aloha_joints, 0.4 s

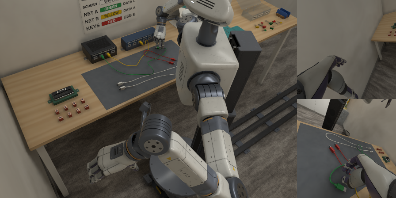R joints 69 112 -116 84 -38 69 42, 138 -597 49, 0 0 -100, 16 99 0, 11, tips 15 34 124, 24 60 125, 6 60 125, -10 40 66, -22 39 59. L joints -5 81 51 112 87 -100 16, 396 483 429, 0 0 -100, -100 0 0, 96, tips 15 12 123, 21 -106 124, 4 -106 125, -13 -107 122, -28 -104 102. Torso joints 712. Base. Camera 344 806 1097, -7 -66 -75, -100 5 4
[-0.086, 1.418, 0.887, 1.958, 1.522, -1.751, 0.271, 1.00, 0.015, 0.012, 0.123, 0.021, -0.106, 0.124, 0.004, -0.106, 0.125, -0.013, -0.107, 0.122, -0.028, -0.104, 0.102, 1.196, 1.962, -2.031, 1.468, -0.664, 1.209, 0.736, 0.11, 0.015, 0.034, 0.124, 0.024, 0.060, 0.125, 0.006, 0.060, 0.125, -0.010, 0.040, 0.066, -0.022, 0.039, 0.059, 0.712, 0.000, 0.000, 0.000]

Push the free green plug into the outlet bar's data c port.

[-0.088, 1.421, 0.884, 1.958, 1.522, -1.748, 0.273, 1.00, 0.015, 0.012, 0.123, 0.021, -0.106, 0.124, 0.004, -0.106, 0.125, -0.013, -0.107, 0.122, -0.028, -0.104, 0.102, 1.201, 1.925, -2.045, 1.415, -0.656, 1.223, 0.705, 0.20, 0.015, 0.028, 0.124, 0.024, 0.066, 0.125, 0.006, 0.066, 0.125, -0.010, 0.040, 0.066, -0.021, 0.039, 0.059, 0.712, 0.000, 0.000, 0.000]
